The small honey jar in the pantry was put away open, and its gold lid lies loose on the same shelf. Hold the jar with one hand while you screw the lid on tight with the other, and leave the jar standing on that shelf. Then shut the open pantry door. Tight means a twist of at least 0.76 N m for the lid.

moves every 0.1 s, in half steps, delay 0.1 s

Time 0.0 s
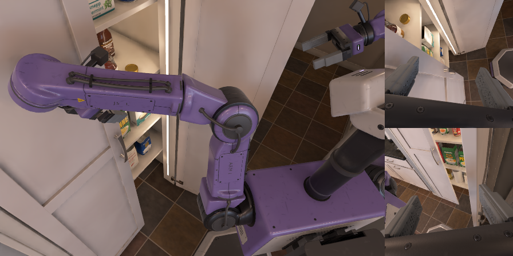C551 R595606410414551496500509600094e698629377 L455613360524577559564533431094e524591333

hold
R500500500 L507514507502500498500
L517536519509500495500
L531564534514500490500
L543586546520500487500e532520550
L549600555523500484500e531524556
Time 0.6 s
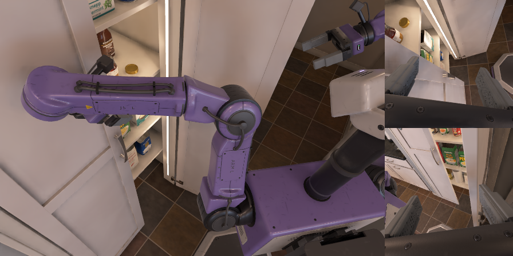C551 R595606410414551496500509600094e698629377 L458620363526573563566535433094e526592336

L551606557525500484500e529528558
L551608557523502482500e521526552
L551608556525502484500e516522539
L553610556525502482500e509518530
L553608556525500484500e501510518
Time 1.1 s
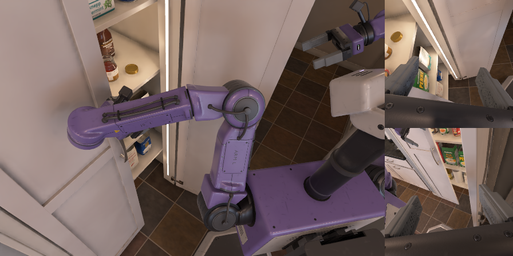C551 R595606411414551496500509600094e698629377 L469642375535557575569538439094e532597347

L551608557523500482500e489510518
L548606561523498482500e477506514
L541604570523494482500e466510519
L533598581522488479500e457510515
L520586595518480479500e453510514
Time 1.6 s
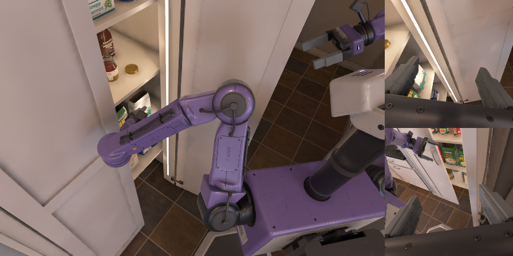C551 R595606410414551496500509600094e698629377 L479665389539537584575539447094e529599351

L506572607514472476496e454508508
L489550612510464477500e461504501
L474530613504460476500e477504502
L461508609499458480500e496500499
L452490603496456479496e512498500
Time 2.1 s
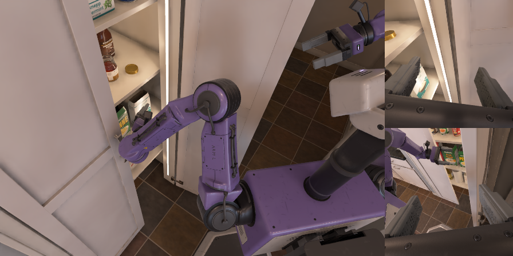C551 R595606410414551496500509600094e698629377 L479678411525524594590529468090e520601353

L445478598493456481500e528500503
L441470595491456482500e530498501
L439468593489456482500e530500503
L437466593489456482496e520498499
L437466593489456482500e519504507
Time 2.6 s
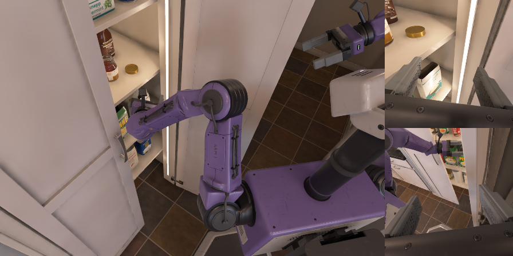C551 R595606410414551496500509600094e698629377 L468674431499529596599515497082e524601353

L438464591489456482500
L440466589491456484500
L443466584491458484500
L451472573492462486500
L460474558494470489497
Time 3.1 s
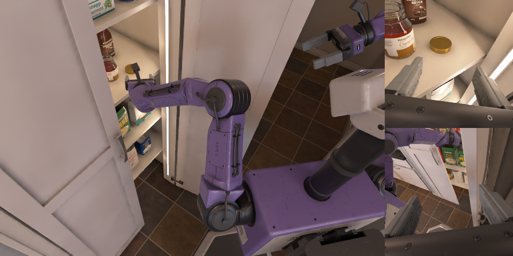C551 R595606411414551496500509600094e698629377 L454668450473539588596503528082e526604358

L471480538497480493497
L482484521
Le505506507
L498496502500498500500
hold
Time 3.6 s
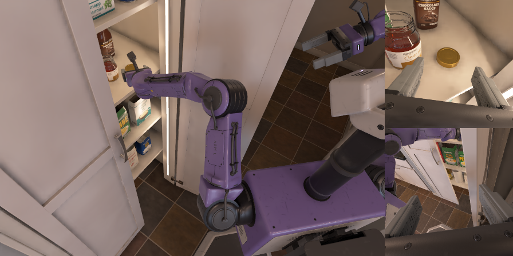C551 R595606410414551496500509600094e698629377 L451666455467541585593500536079e525606359

hold
L500498500
hold
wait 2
L502504511500492500496
L503512521500482500500
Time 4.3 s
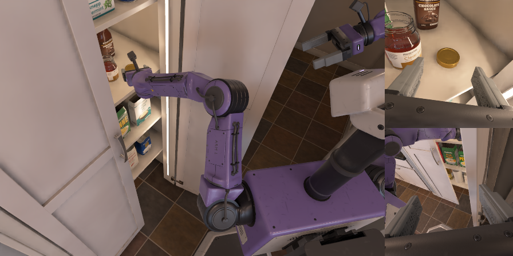C551 R595606410414551496500509600094e698629377 L451666455466541585593500537079e526606360

L497524540500474500500
L490532555500472500500
L479538565500478500500
L470538566
L466532555
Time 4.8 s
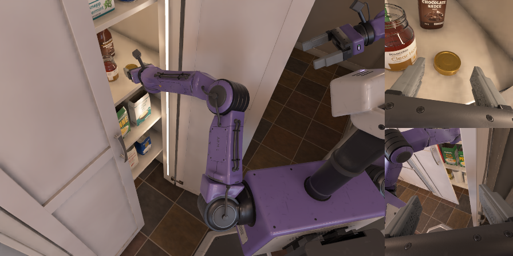C551 R595606411414551496500509600094e698629377 L448672466453542578585500552075e528615369

L468524545
L473518538
L480512533
L488508524
hold
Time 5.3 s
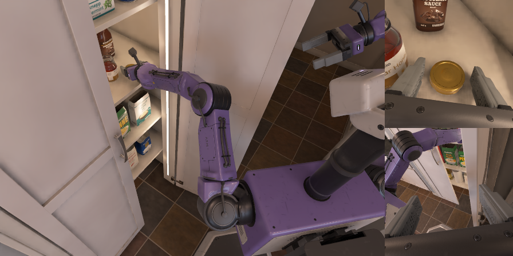C551 R595606410414551496500509600094e698629377 L443676474452542577585500552075e520621372

hold
L500498500500500500473
L500498498
hold
hold
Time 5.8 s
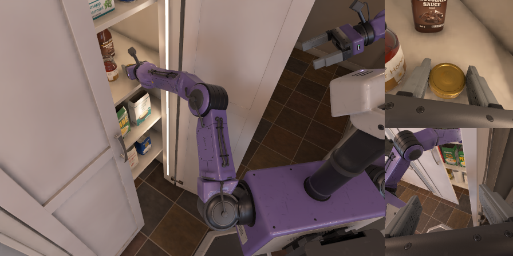C551 R595606410414551496500509600094e698629377 L443676475452542577585500552057e518622372

L498496500
L499478496
L499452492
L499422480500496500500
L500406467500492500500
L499402447500482500500
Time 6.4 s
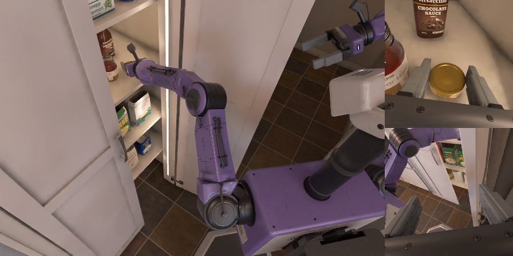C551 R595606411414551496500509600094e698629377 L442670474452542577585500553057e516617369

L498412429500472500500
L498430416500464500500
L499448413500460500500
L498462415500460500500
L495470420500462500500
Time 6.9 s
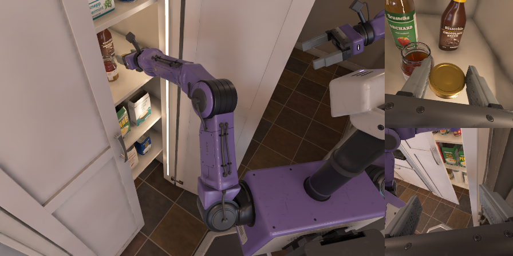C551 R595606410414551496500509600094e698629377 L442653460438541567574500568057e521604357

L495478432500468500500
L497484449498476500500
L497490469498484500500
hold
hold
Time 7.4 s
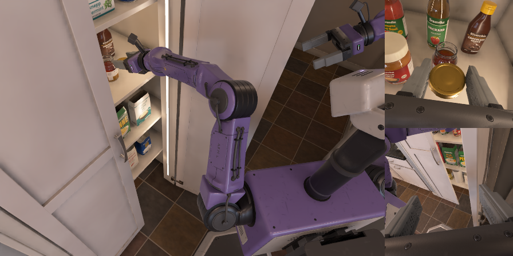C551 R595606410414551496500509600094e698629377 L442648447426541552558500582057e529600353

hold
L482502513499500496500
L463504526497500493500
L438508544493500491500
L422510554494502489500
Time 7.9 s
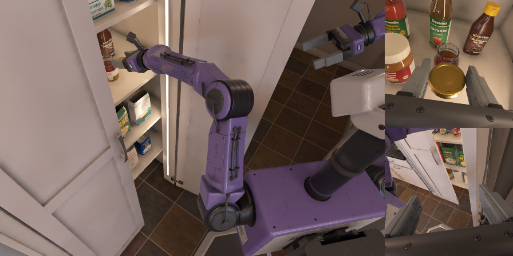C551 R595606410414551496500509600094e698629377 L440648448425543551556500583057e525601353

L415512556492502488500
L418508553494502489500
L432506541493500491500
L450504532497500493500
L472510520499500496500
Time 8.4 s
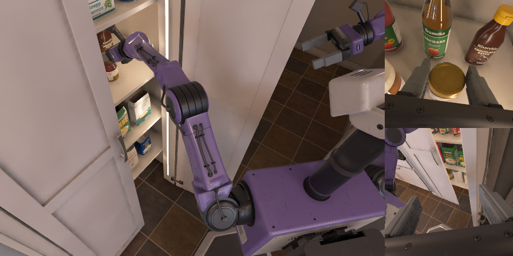C551 R594606411414551496500509600094e698629377 L423650459430552548557500582057e501611359

L488516508
L502514498
L509510493
L511506494505500507500
L509506495510500514500
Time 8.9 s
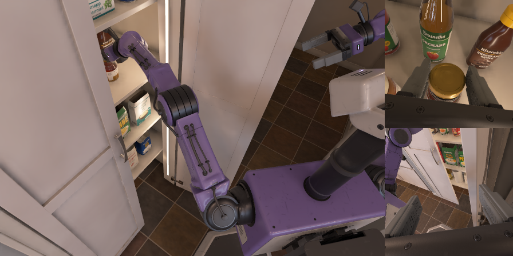C551 R595606411414551496500509600094e698629377 L420653461431554548557499582057e498615360

L505510497513500520500
L504510499511500518500
L502508498
hold
L498502500502500502500
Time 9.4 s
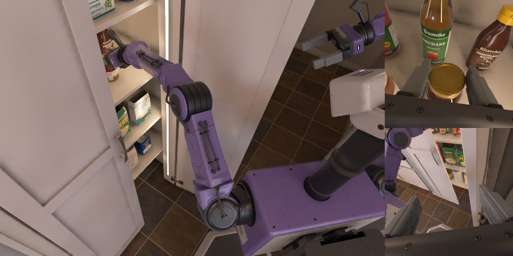C551 R595606410414551496500509600094e698629377 L422654460425542551557500582057e506613363

hold
hold
hold
hold
L498502500500500500529
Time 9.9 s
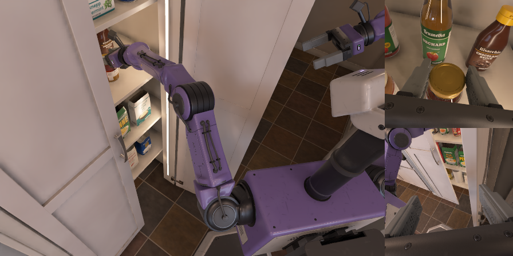C551 R595606410414551496500509600094e698629377 L422654460425542552557500582057e507613363

hold
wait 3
L500502500
hold
hold
L498504500502496502500
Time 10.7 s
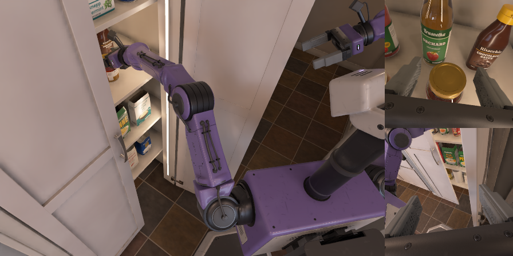C551 R595606411414551496500509600094e698629377 L421655460425542552557500582086e507613363

L496514501503492507500
L494526501506484513500
L493536503509480518500
L491540503510474522500
L492542501512472524500e558588563
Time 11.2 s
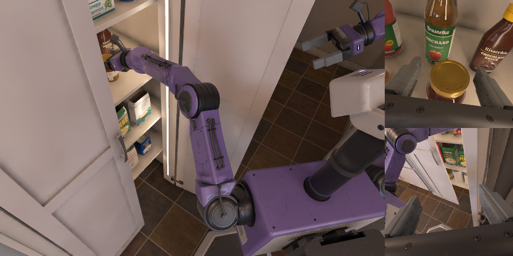C551 R595606410414551496500509600094e698629377 L420658460419536547551501586086e512618368

L492542501512472526500
L494540501512474524500
L496534501511478520500
L496528499507482515500
L498518498506488511500
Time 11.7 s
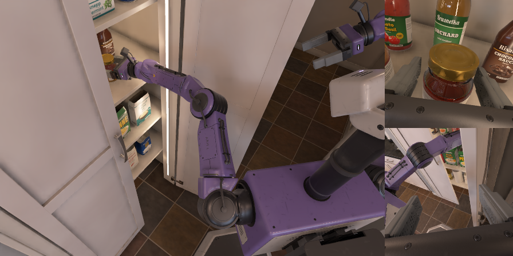C551 R595606411414551496500509600094e698629377 L419667460407517532532500595086e521638380

L498510498
hold
hold
L500500500500500500463
hold
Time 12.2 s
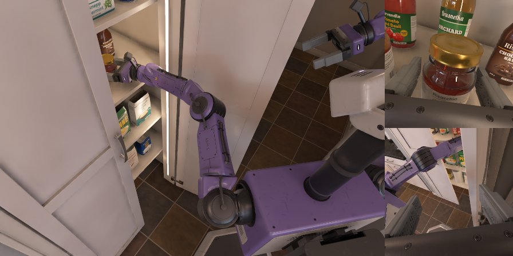C551 R595606410414551496500509600094e698629377 L418669460405512528528499596086e521640381

hold
hold
L500502500
Le483482493
Le469472489
L500502500498500500500e458466485
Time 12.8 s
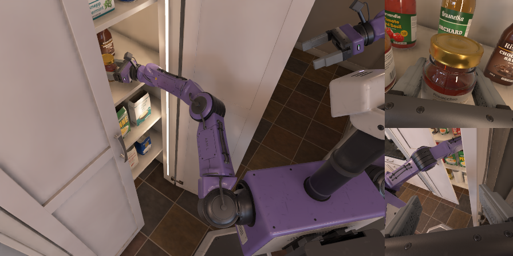C551 R595606410414551496500509600094e698629377 L418669460405512528528499596072e520640381

Le456470482
Le453472480
Le449476479
Le445480478
R497508495504500499500 L507492497e457474476
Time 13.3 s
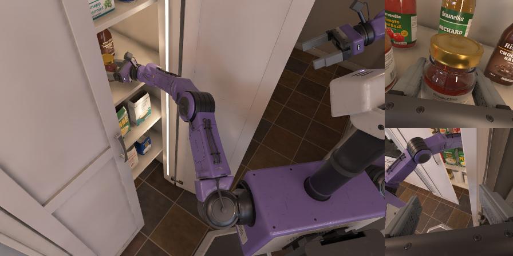C551 R595606410414551496500509600094e698629377 L419669460405512528528499596072e511634377

R491526484511496494500 L523472494500504500500e484456475
R481548470518494487500 L548456492500512500500
R473568457526490480500 L575444491502524500500
R468580450530488477500 L593446488502534500500
R460590450533486473500 L600454487500542502500
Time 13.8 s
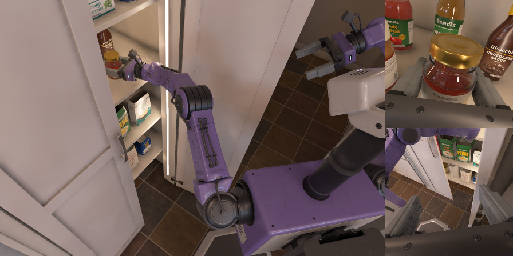C551 R591615406419558499497498600094e699630376 L427663460407513536536499593072e509623371

R449596457531484471500 L600462485500546500500
R439602463528484466500 L598474484500546500500
R434604470526482466497 L595486476500546500500
R429602476523482463500 L593504469500548500500
R425602485519480463497 L587524456500548500500e483454434
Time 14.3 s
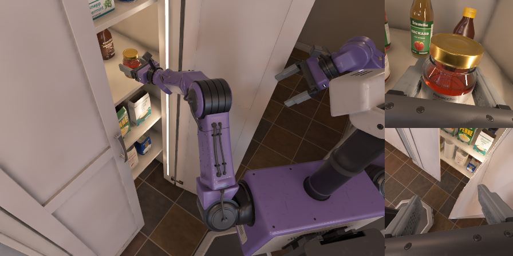C551 R579635398433574504482479596091e694626379 L447657456424512564564500577072e517605358

R420600492515482462500 L578548446500550500500e460468438
R416598502511482461497 L568570437500548500500e430484445
R413596507509482461500 L559590431500546500500e395504447
R412592513505482460500 L555600426500544500500e389518461
R410590517503482460500 L556604424502544498500e403530475
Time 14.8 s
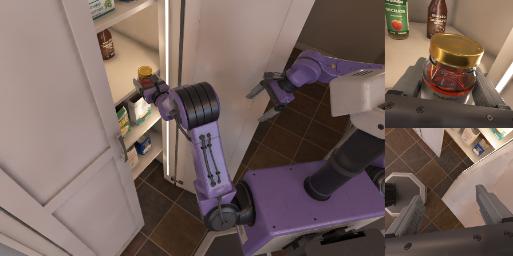C551 R560658398459591504461479590085e666616388 L464672442452512587588500548072e502600343

R411588521501482460495 L562602425502544498500
R411588523501482462500 L571600427500544498500
R415584524501484462500 L581594431500546500500
R417580522500484464500 L595590433500546500500e453546524
R426568520501486468496 L604582439500548500500e460548530
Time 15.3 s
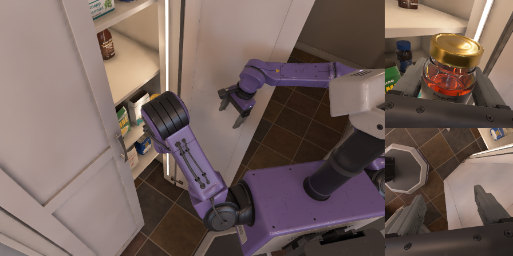C551 R544675402484599500447491584080e639616391 L477691429479512597598500521072e491606343

R438556516500488474500 L615574443500546500500e468550535
R459538513501474482500 L626562451500546500500
R481520507501442492500 L635554456500546500500
R493506503500408498500 L639548461502546500500
R500500500500386500500 L640544463502546500500
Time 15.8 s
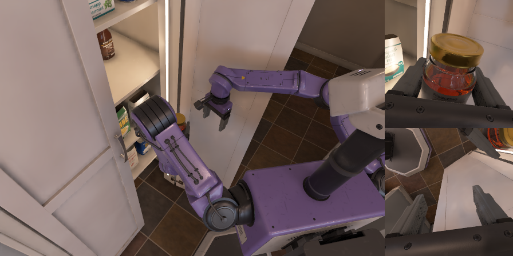C551 R533685405500600500428500569076e615623387 L502705418512512598599499488072e484615349

R502498500500378500500 L638542465502544500500
R500498500500376500500 L632540466500542500500e508546548
R500498498500378500500 L619534468500538502500e515542545
R502500498500378500500 L598528474500530502500
R502500498500396500500 L570520482500522502500
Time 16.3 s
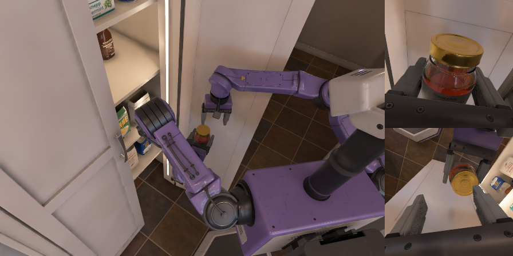C551 R533684405500600500401500489076e615624388 L529713411541512590591500459072e483626358

R502500500500432500500 L539512488
L515504494500506500500
hold
R500498498
hold
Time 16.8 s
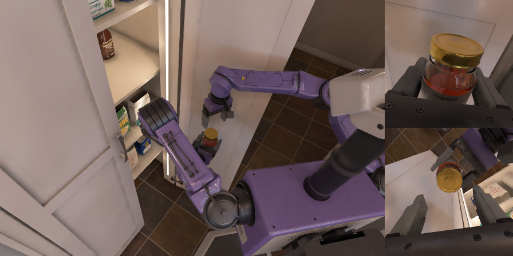C551 R533685405500600500412500452076e616625389 L536715410548512587588500452072e484629361

hold
hold
hold
hold
hold
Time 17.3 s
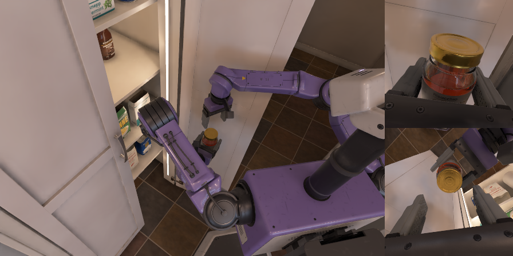C551 R533684405500600500412500452076e616625389 L536715410548512587588500452072e484629361

R502526498
R502552498
R502580500e499530516
R500588502498500502500e497534518
R500582500
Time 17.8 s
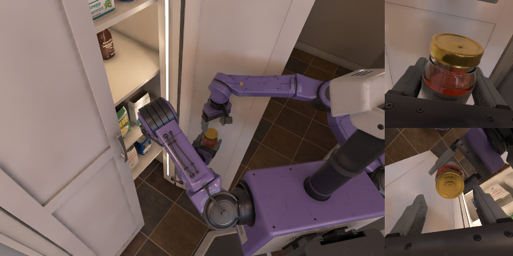C551 R533693405500600500412500452076e616628390 L536715410548512587588500452072e484629361

R500568498
R500544498
hold
hold
R500500498502500500464
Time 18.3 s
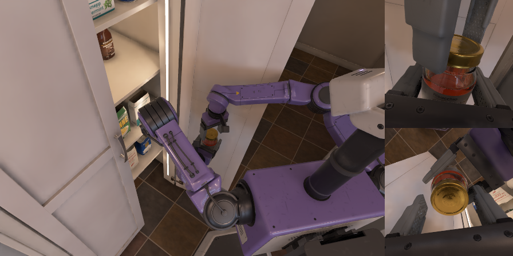C551 R533704405500600499412499452076e615633393 L536715410548512587588500452072e484629361

hold
R502498500
hold
R502498500500508500500
R502500500500546500500
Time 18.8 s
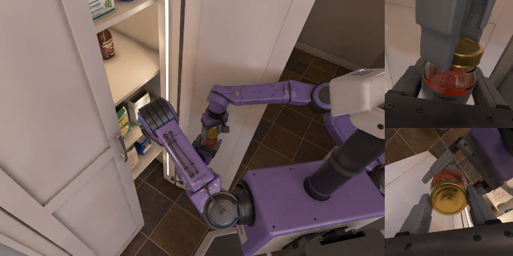C551 R533704405499600500412499453058e615633393 L536715410548512587588500452072e484629361

R502500500500588500500
R502500500500622500500
R502500500500636500500
R502500500500640498500
R502500498500642498500e495492493
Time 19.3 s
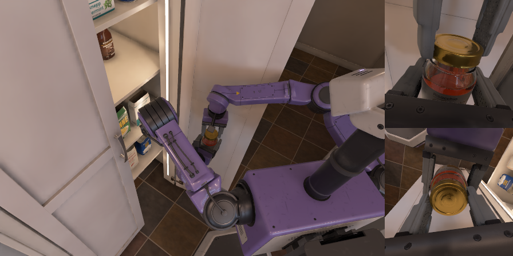C551 R533705405499600499402499520058e615633393 L536715410548512587588500452072e484629361

R502500498500642498500
R500500498500640498500
R500500500500640498500
R502500500500640498500
R502500500500642498500e495490493
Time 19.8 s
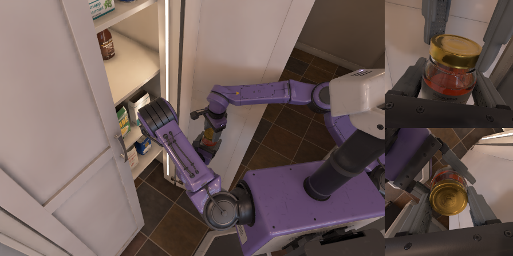C551 R533705405499600499465501594058e615632392 L536715410548512587588499452072e484629361

R502500500500642498500
R502500500500640498500
R502500500500640498500
R502500500500640498500
R502500500500642498500e492488488
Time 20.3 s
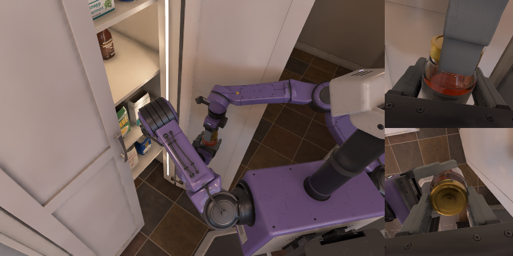C551 R533705405499600499561501579058e615631391 L536716410548512587588499452072e484629361

R502500500500642498500
R502500500501642496500
R502498500500640498500
R502498500498640498500
R502500500498640498500
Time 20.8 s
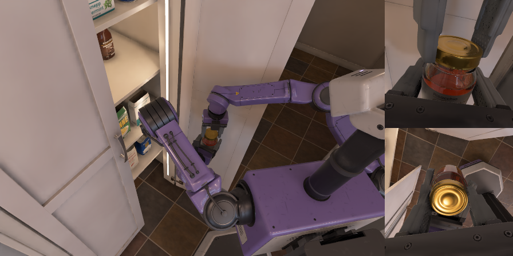C551 R533705405499600500599501489058e614629389 L536715410548512587588499452072e484629361

R502500500498642498500e490488486
R502500500498642498500
R502498500498634498500
R502498500500598498500
R500498500500558498500 L498498500
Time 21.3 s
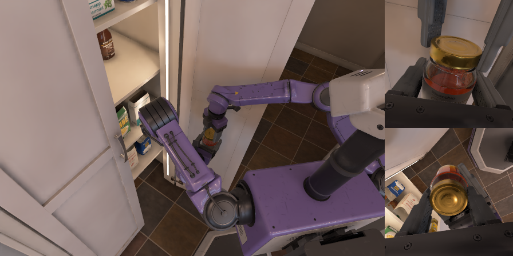C551 R533705405499600499547500412058e612627388 L536716410550512586586500449072e485629361

hold
R500498500500514500500
hold
hold
R500498500500510500520
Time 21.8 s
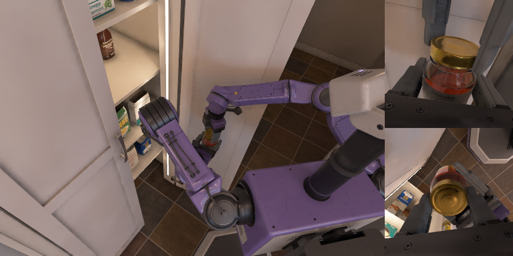C551 R533705405500600500536500407058e612626387 L536716409551512585586500448072e485628361

hold
hold
hold
R500488498500496500500
R500470498500484500500
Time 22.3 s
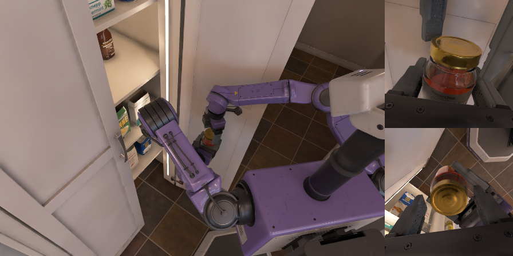C551 R533705405500600499532499405078e612626387 L536716410547512587588500452072e484629361

R500444498500472502500
R502424498500468502500
R502412498500468502500 L489490504500498500500
R502412498500470500500 L467478513500494500500
R500422498500474500500 L439464524500486500500
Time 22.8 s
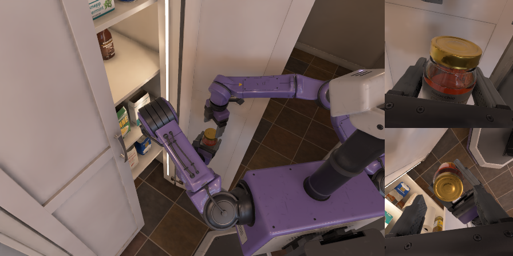C551 R533690405499600499551500414078e614621385 L534715411547512588588500453072e484628360

R500438498500478500500 L413450536500476500500
R500458498500462500500 L395440543500466500500
R500476500500430500500 L386434547500460500500
R502490500500400500500 L382432547502458500500
R502498500500382500500e501504504 L380432546502458500500e526442458
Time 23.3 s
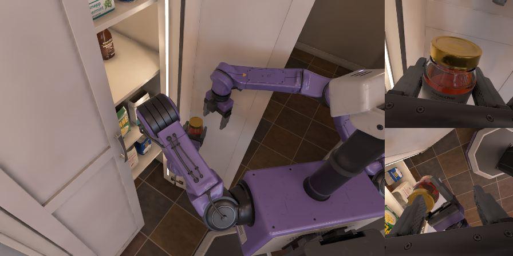C551 R533682405499600499574500433078e614619383 L516705418529513595596500471072e486617353

R500500498500376500500 L380432546502458500500e531446463
R500500500502372500500 L382430547500458500500
R500500498502372502500 L385426545500458500500
R502500500500372502500 L387422545500458500500
R516502499502392502491 L391418546500458500500
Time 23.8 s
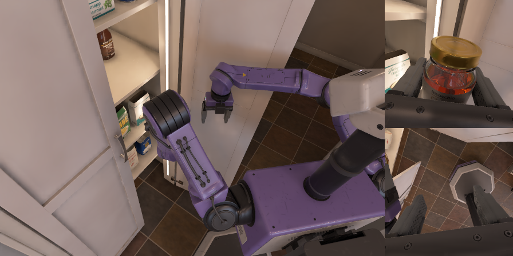C551 R533682405500600499597501525078e615620385 L489689429497512599600500503072e493604343

R539504497507426507500 L395414547502458500500e525468464
R568508495512454512477 L397412547502458500500e510478463
R595508492515468519500 L400412548502458500500e494486462
R613510491516470523486 L398418547500458500500e501492482
R622512488516468523500 L394426551500458498500e511498508
